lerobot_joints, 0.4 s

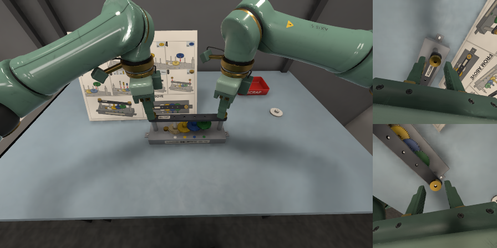R joints 111 40 -83 108 -126 122 153, 507 -165 124, 0 0 -100, 80 -60 0, 40. L joints 102 17 -71 91 139 -138 -142, 533 52 125, -1 0 -100, 100 6 0, 40. Torso joints 184. Base. Head -8 49. Camera 216 -11 413, 65 -9 -75, -14 -99 0
{"right_j1.pos": 110.9, "right_j2.pos": 39.7, "right_j3.pos": -83.0, "right_j4.pos": 107.6, "right_j5.pos": -125.5, "right_j6.pos": 122.2, "right_j7.pos": 153.2, "right_grip.pos": 36, "left_j1.pos": 102.1, "left_j2.pos": 17.0, "left_j3.pos": -71.3, "left_j4.pos": 91.2, "left_j5.pos": 138.8, "left_j6.pos": -137.5, "left_j7.pos": -141.5, "left_grip.pos": 36, "t1.pos": 184.3, "forward.pos": 0.0, "left.pos": 0.0, "turn_left.pos": 0.0, "pan.pos": -8.0, "tilt.pos": 48.9}

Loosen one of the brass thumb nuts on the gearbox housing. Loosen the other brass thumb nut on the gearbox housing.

{"right_j1.pos": 108.8, "right_j2.pos": 40.2, "right_j3.pos": -83.3, "right_j4.pos": 108.3, "right_j5.pos": -126.6, "right_j6.pos": 120.5, "right_j7.pos": 154.1, "right_grip.pos": 36, "left_j1.pos": 99.3, "left_j2.pos": 16.8, "left_j3.pos": -70.9, "left_j4.pos": 91.5, "left_j5.pos": 135.6, "left_j6.pos": -136.8, "left_j7.pos": -142.3, "left_grip.pos": 36, "t1.pos": 184.4, "forward.pos": 0.0, "left.pos": 0.2, "turn_left.pos": 0.0, "pan.pos": -7.9, "tilt.pos": 48.9}
